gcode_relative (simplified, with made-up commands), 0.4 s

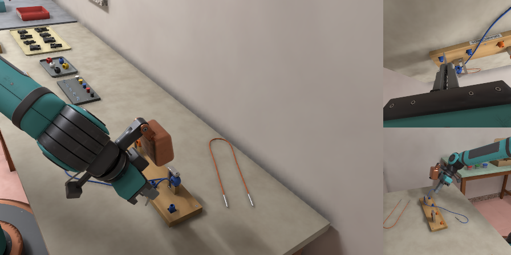R 544 -212 76, 55 23 -80, -37 93 2, 4. Camera 485 -712 566, 22 81 -55, 97 -21 7

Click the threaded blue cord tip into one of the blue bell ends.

G91 G1 X28.9 Y-1.0 Z-4.8 A5.4 B-15.3 C0.1 S0.2
